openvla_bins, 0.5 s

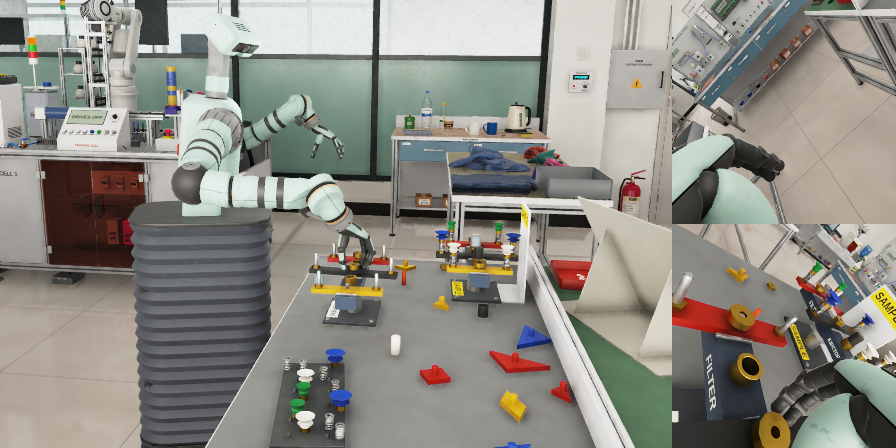R 43 95 1625, -2 97 23, 85 -11 52, 37, tips 13 14 105, 20 63 105, 5 63 105. L -32 -243 2527, -1 97 23, -100 -2 3, 81, tips 13 10 103, 18 -89 104, 3 -90 105. Base. Camera 1382, 1 -97 -23

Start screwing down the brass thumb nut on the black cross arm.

130 125 140 128 128 127 119 127 128 128 128 128 128 128 128 128 128 128 128 128 128 128 255 128 128 128 128 128 128 128 128 128 128 128 128
